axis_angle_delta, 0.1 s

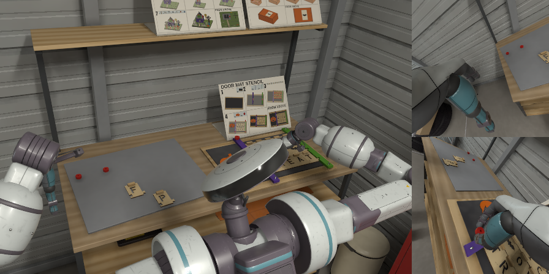R 550 -423 89, 1 0 -100, 75 67 1, 14, tips 22 41 153, 30 77 154, 6 73 153. L 455 476 303, 0 1 -100, -97 -26 0, 119, tips 21 14 152, 30 -130 154, 6 -130 154. Base. Camera -449 439 1021, 75 -40 -53, -44 -90 6

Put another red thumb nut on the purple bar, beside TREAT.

right position: -1.4 -2.7 -1.0; rotation: 0.17 0.15 0.97 1.9; gripper: 0.1; thumb: 0.4 2.3 -0.8; index: -0.1 -1.6 -0.6; middle: 0.0 -0.6 -0.2
left position: 0.0 0.0 0.0; rotation: 0.94 0.33 0.08 0.1
base: 0.0 0.0 0.0
